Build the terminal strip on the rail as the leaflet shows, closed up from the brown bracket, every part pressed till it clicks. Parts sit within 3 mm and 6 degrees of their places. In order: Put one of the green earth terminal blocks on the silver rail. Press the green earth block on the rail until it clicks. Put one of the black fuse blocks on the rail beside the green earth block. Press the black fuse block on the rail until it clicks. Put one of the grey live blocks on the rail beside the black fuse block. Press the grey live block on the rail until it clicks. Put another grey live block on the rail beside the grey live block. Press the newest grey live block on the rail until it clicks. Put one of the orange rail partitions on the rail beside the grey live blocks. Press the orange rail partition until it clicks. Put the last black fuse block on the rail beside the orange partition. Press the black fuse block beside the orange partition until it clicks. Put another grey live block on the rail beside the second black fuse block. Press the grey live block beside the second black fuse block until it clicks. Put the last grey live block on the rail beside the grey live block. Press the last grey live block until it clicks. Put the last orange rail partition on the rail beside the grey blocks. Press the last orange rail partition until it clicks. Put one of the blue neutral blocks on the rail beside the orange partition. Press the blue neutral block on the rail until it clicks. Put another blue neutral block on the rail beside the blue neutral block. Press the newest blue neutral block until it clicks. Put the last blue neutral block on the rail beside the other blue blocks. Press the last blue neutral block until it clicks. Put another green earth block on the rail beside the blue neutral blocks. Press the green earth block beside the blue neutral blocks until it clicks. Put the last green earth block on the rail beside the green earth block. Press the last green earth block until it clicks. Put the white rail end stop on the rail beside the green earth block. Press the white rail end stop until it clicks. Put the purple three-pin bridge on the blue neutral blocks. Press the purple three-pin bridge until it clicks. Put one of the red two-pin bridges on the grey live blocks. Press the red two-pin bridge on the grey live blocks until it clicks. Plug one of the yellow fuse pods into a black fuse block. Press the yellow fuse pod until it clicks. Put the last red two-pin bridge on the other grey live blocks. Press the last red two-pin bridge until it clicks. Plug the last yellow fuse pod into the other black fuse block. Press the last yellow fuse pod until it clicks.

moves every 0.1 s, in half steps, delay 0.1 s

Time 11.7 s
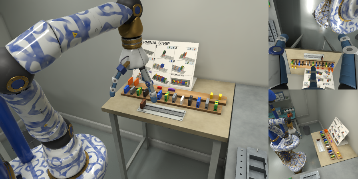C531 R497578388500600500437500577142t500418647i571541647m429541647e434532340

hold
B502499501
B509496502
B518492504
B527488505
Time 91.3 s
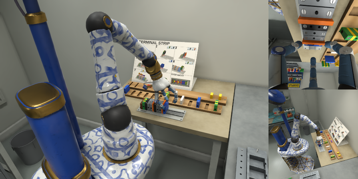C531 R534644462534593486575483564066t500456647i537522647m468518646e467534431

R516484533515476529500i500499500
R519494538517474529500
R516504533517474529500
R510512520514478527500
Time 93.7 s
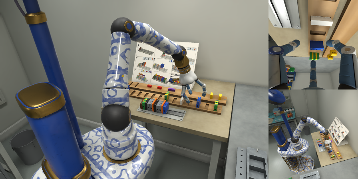C531 R572642469535593487576480562083t500450647i543525647m457525646e486543445

R545502497494510485500
R521500500
R506502500499502496500
hold
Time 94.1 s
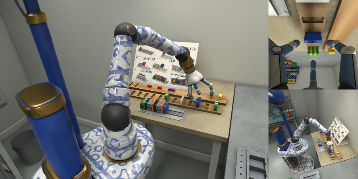C531 R580642469541589481578476558083t500450647i543525647m457525646e488549451

hold
R499514498t500503500i498499500m503499500
R501526498t500508500i493496500m507496500
R502524499498500499500t500512500i490494500m510494500
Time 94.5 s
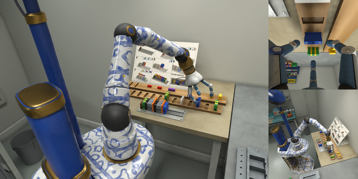C531 R580644469542589481578476558081t500451647i542524647m458524646e488550452

R500516500t500512500i490494500m510494500
Rt500512500i489494500m510494500
Rt500512500i489494500m510494500
Rt500499500i500500499m510494500
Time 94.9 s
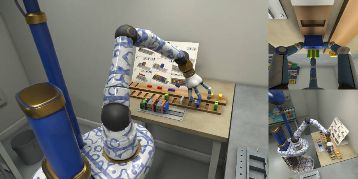C531 R580647469542588480578476558056t500464647i532520647m470517646e488552454

R500498500t500502499i497496499m501499500
R500480500t500507497i492492496m503498498
R496456499t500513496i486490495m507496496
R477434494t500515496i484489494m510494495
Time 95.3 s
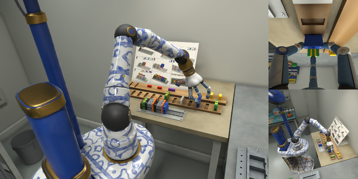C531 R580644469542588480578476558050t500464647i531520647m476514646e488551453

R455428490i486488495m508496497e450458462
R422450483t500512497i488485496m504498499e432458459
R400478479i489483496e425460455
R391498475e424466453
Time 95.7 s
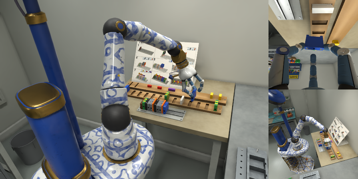C531 R568633466542588480578476558042t500467646i527523646m485509642e479543446

R390508473e429472454
R397520475e437482460
R409532478i490483495e449492473
R440540486e467504495
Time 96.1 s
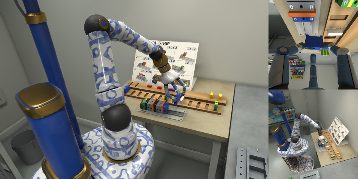C531 R543637460542588481578475558042t500466647i528522647m485509642e461536435

R469540492e486510510
R489526497e497508511
R498508499501500502500i490482495e501502504
hold
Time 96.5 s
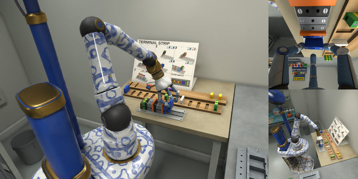C531 R539642460542588480578476558042t500466647i528522647m485509642e459538436

R500500500
hold
hold
R494508502499496502500
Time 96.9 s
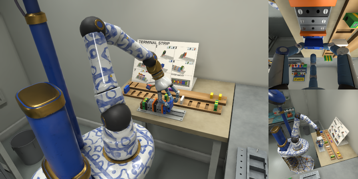C531 R539642460542589480578476558042t500466647i529521647m485509642e459538436

R489516505497492503500
R489516505497494503500
R492512502499496502500
R496512501
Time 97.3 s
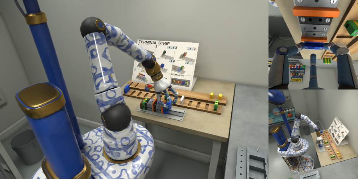C531 R537645460541589480576479561042t500466647i529521647m485509642e459539437

R498512501i490482495
R500508500
hold
hold
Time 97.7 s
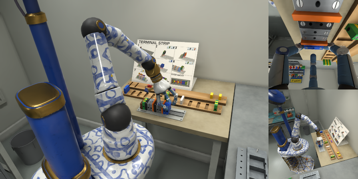C531 R537647461541589481576479562042t500466647i529521647m485509642e459539439

R500500500t500507498i494493498
R500498500t500501500i499500500
Rt500499500i501500500m499501500
Rt500498500i502500500m498501500
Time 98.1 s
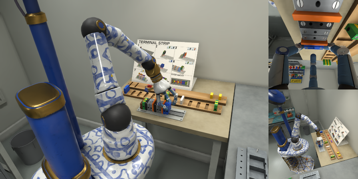C531 R537647461541589481576479562044t500465647i530522647m485509642e459539438

Rt500498500i502500500m497502500
R500498500t500497500i502500500
R500490500504494507500t500492500i508502500m486508503
R501482504508488514500t500493500i507501500m484509504
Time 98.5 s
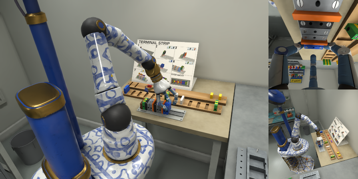C531 R537646461539590482575480563052t500460647i533523647m480512643e461538437

R505476511510484522500t500497499i504500499m485509503
R510476522512480528500i500498500m491505502
R517484530515478529500t500501500i499498500m495503501
R521494536517476530500
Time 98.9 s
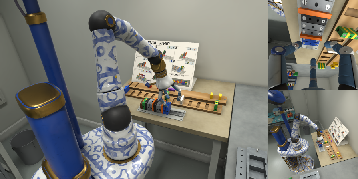C531 R539642465524597495569487572068t500457646i537522647m465520646e474532428

R518502532515476531500m498501500
R512508521515478529500
R505520511509486518500
R501530502
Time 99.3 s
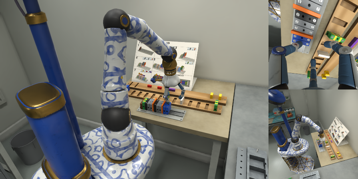C531 R541644470505600506559492580069t500457647i536521647m463521646e485533429

R498528501
R500530500
R501528502
R501528504
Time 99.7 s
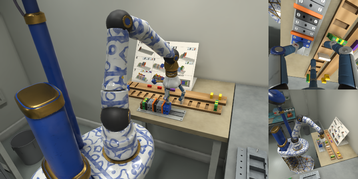C531 R540645470503600504559495581067t500460645i536521647m463521646e486534431

R501526504t500496503
hold
R501520504t500492504i503501500m497501500
R497492505507502494500t500486504i507503500m493504500
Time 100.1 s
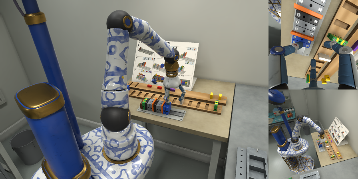C531 R541646470503600503559496581067t500460645i536521647m463521646e486534432

R489462512506502492500t500485503
R462456528502506487500t500489501
R437470547499510484500t500500499e443490491
R424490561496512485500t500504499
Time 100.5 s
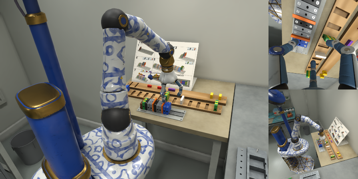C531 R535639474508600504561492579087t500445648i543524647m457525646e482532427

R420496562494514485500t500505499
R420498562494514485500
R418498563494512485500t500501499
R418498563494512485500
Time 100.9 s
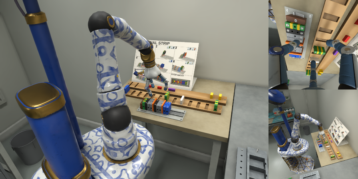C531 R519638488519598498568488573084t500450647i543524647m457525646e469533431

R419500565494514485500
R419500565494514485500e431544543
R419500565494512485500e433550542
R420502562494512485500e439556542
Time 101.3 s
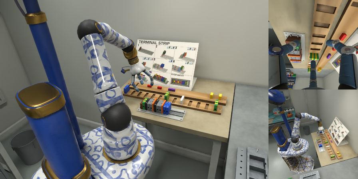C531 R501637501530595491573484566084t500450646i543524647m457525646e455541439

R422506562494512487500
R424512561494512487500
R431518555494512487500
R451526539497510490500
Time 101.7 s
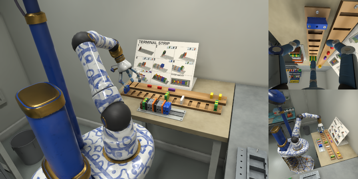C531 R484639514538591483577479560084t500450646i543524647m457525646e444554449

R473528522498506494500
R490518509
R497506503
R500500500500500500500
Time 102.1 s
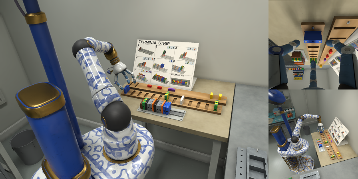C531 R479643519541589480578476558084t500450646i543524647m457525646e440563455

hold
hold
R500510500t500503500i497499500m503499500
R498522499502500499500t500509500i493496500m507496500
